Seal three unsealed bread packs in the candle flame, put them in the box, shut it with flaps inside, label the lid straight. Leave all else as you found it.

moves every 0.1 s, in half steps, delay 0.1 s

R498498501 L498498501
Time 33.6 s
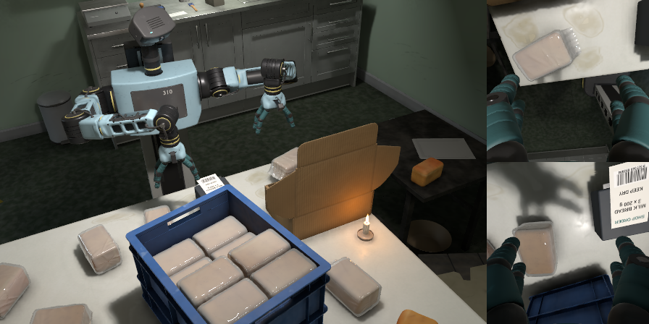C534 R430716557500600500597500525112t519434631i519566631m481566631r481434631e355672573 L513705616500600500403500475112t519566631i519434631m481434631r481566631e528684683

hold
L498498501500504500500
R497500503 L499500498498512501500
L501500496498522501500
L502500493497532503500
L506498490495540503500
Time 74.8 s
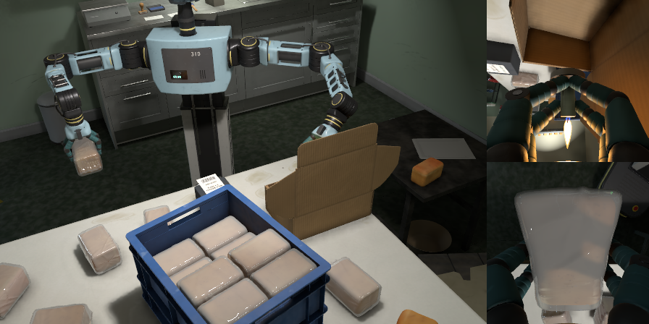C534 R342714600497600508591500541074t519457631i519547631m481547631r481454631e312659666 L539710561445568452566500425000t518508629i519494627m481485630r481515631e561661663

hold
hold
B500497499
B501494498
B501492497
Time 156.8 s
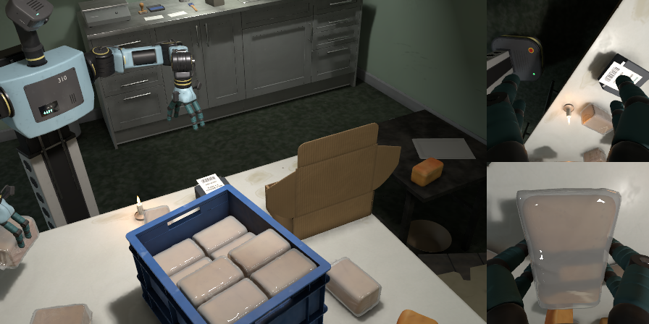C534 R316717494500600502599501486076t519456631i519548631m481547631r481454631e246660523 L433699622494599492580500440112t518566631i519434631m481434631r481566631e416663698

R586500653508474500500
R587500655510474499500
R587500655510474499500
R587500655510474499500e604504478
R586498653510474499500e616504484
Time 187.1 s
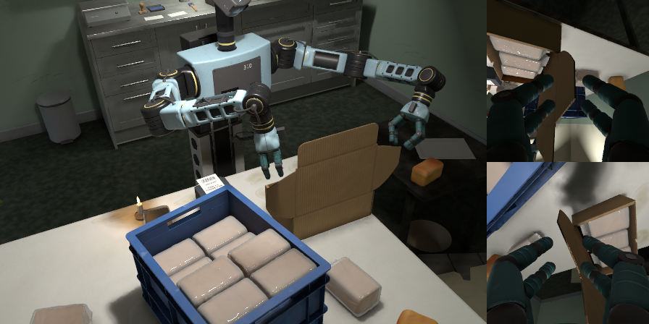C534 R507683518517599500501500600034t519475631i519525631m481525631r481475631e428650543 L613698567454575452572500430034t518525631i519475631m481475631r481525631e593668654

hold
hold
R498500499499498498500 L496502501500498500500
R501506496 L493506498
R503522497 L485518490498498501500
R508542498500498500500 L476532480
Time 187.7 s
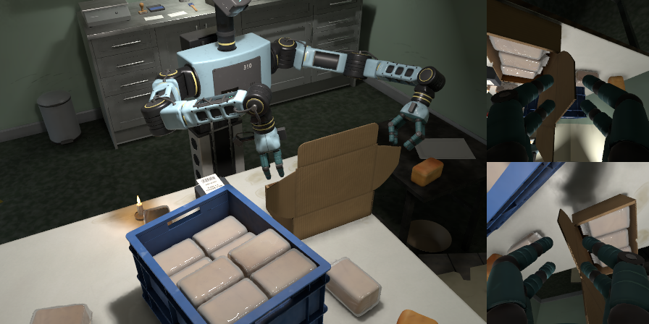C534 R508683518517598500500500600034t519475631i519525631m481525631r481475631e429650543 L613698566454575452572500431034t518525631i519475631m481475631r481525631e593668654

R510560499 L468546471
R510570499 L464552466
R511576501e506528498 L462556465
R509572504t500505500i500494500m500495500r500505500e504526499 L462554467t500494500i500505500m500505500r500495500e488520478
R505552509e500518500 L466538482e494512493
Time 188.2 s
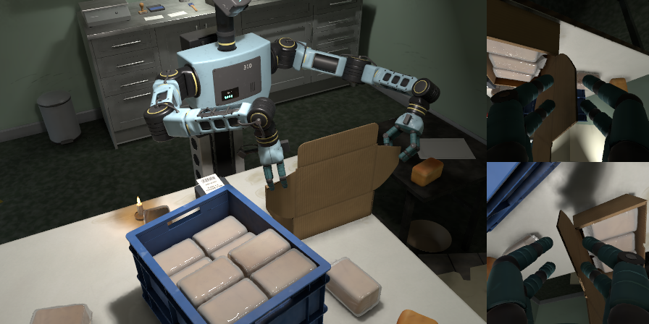C534 R510695517517599500499500600034t519475631i519525631m481525631r481475631e430655543 L608707561454574451572500431034t518525631i519475631m481475631r481525631e591672652

R498530515t500505500i500494500m500495500r500505500 L474520503t500494500i500505500m500505500r500494500
R494512522t500505500i500494500m500495500r500505500 L478508518t500494500i500505500m500505500r500494500
R494502522t500505500i500494500m500495500r500505500 L482500526t500494500i500505500m500505500r500494500
R494498518t500505500i500494500m500495500r500505500 L487498520t500494500i500505500m500505500r500494500
Rt500505500i500494500m500495500r500505500 Lt500500499i500505500m500505500r500494500
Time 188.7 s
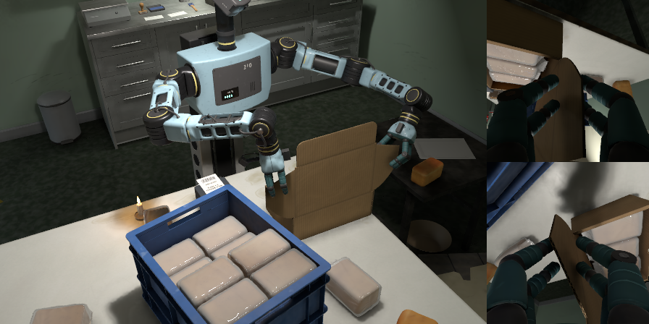C534 R511701520517598500499500600018t519482631i519516631m481518631r481482631e428657542 L603712560454574451572499431018t518516632i519482631m481482631r481517631e592674655

Rt500499500i500494500m500499500r500505500 Li500505500m500505500r500494500
Rt500499500i500494500r500505500 Li500505500m500505500r500494500
Ri500494500m500501500r500505500 Li500505500m500505500r500494500
Ri500494500r500505500 Li500505500m500505500r500494500
Rr500505500 Lt500501500i500505500m500501500
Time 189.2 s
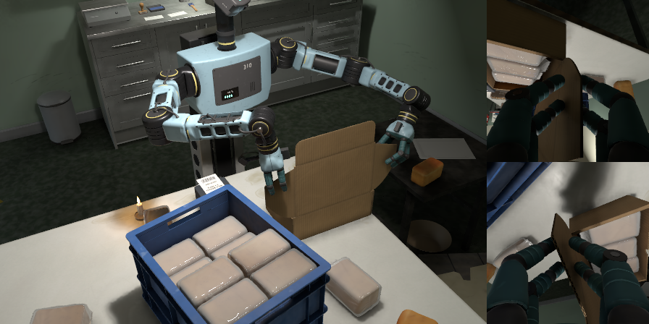C534 R510701521517598500499500600009t519483631i519508632m481516632r481489631e428657542 L602712561454574451572500431012t518517631i519489631m481489631r481508631e592675657

Rt500501499i500499499m500498499 Lm500502499r500498499
Rt500511496i500486492m500483493r500514493 Lt500490496i500514493m500516492r500484492
Rt500519492i500475484m500472486r500524485 Lt500480491i500526483m500530482r500471481
Rt500520490i500474482m500470483r500524482 Lt500475487i500532474m500538472r500463471
Rt500521489i500473480m500470482r500525481 L499498502i500528478r500464471
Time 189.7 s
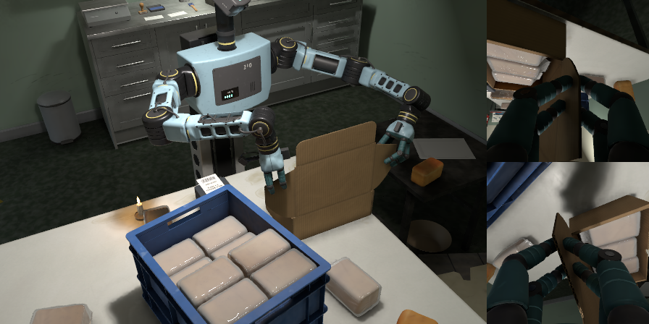C534 R510702521517598500499500600000t518486630i519501629m481512630r481498629e428658542 L602712561454574451572500431000t518513629i519499628m481491631r481505631e592675657

R495496503t500522487i500470476m500467478r500528478 L499498504t500479489i500527478
Rt500523487i500469474m500466477r500529477
hold
Li500527479
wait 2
R496498516499518498500 L488500516500480500500
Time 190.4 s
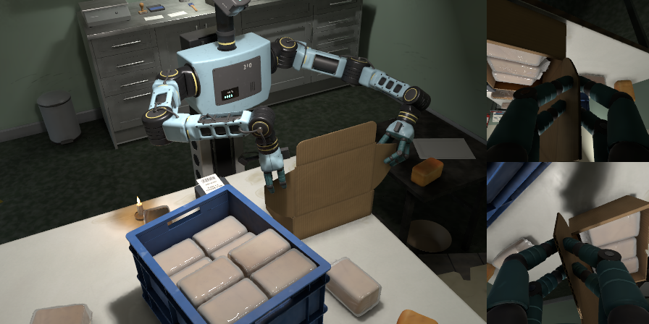C534 R510701521517598500499500600000t518488629i519500629m481511630r481498629e428658542 L602712561453574451572500431000t518513629i519500628m481492631r481505631e592675657

R498498532498538499500 L473500530499460498500
R500498546497560497500 L459500540499440498500
R506496554497572497500 L447502543498428499500
R513498555497582497500e506494500 L439502537496418501500
R518500553497588497500e521486501 L431504529494414502500
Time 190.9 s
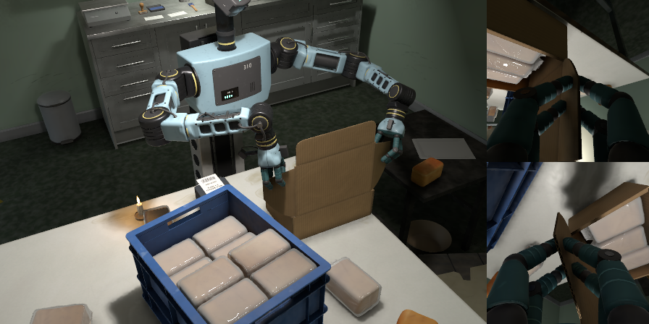C534 R510702526518598494524501597000t518488629i519500629m481510630r481498629e425658542 L599713566470574441588498452000t518512629i519500628m481493630r481505631e594674672

R525500547497594495500m500469479r500531476e535486501 L426504518494410502500
R530502544498594494500 L423504508492410502500t500480490m500533475r500463470
R533500539498592492500 L427504499492412502500
R536500534498586492500 L433504491490416503500
R534502532496578493500 L441504487488422501500
